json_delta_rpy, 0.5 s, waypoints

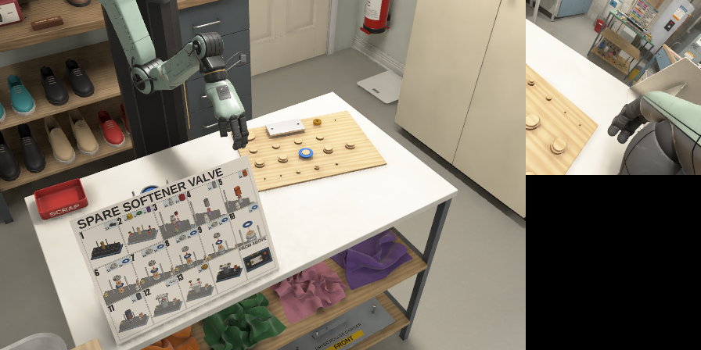R 363 456 128, -1 0 -100, 83 55 0, 69, tips 19 12 149, 31 100 150, 8 100 150, -13 48 79. Base. Camera 1536 791 1042, -73 -16 -66, -20 98 -1

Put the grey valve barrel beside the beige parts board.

{"arm": {"position": {"x": 166.6, "y": -90.8, "z": 47.6}, "rotation": {"roll": -0.4, "pitch": -0.5, "yaw": 3.7}, "thumb": {"thumb_x": 0.0, "thumb_y": 0.1, "thumb_z": 0.0}, "index": {"index_x": 0.0, "index_y": 0.7, "index_z": -0.1}, "middle": {"middle_x": 0.0, "middle_y": -0.1, "middle_z": 0.0}, "ring": {"ring_x": 0.0, "ring_y": 0.0, "ring_z": -0.5}}}
